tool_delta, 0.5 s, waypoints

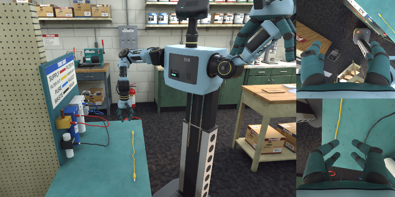R -151 558 1094, -1 100 0, -93 -1 -36, 28, tips 19 -22 131, 19 22 131, -19 22 131, -19 -22 131. L 295 64 497, 0 100 0, -65 0 76, 112, tips 19 66 131, 19 -66 131, -19 -66 131, -19 66 131. Base. Camera 724, 0 36 93, 100 0 0

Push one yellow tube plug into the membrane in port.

R472445591501501531501t500500500i500500500m500500500r500500500 L500500500500500500500 B500500500
